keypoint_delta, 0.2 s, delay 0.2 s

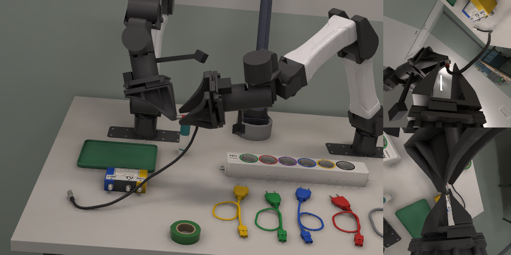R 8 575 1288, 26 87 -42, -17 -39 -91, 10. L 32 574 1284, -97 22 5, 5 42 -90, 30. Camera 762, 4 42 91, 100 -8 0

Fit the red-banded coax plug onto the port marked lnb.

R500500500498496491502504509 L499500499499497499499497500
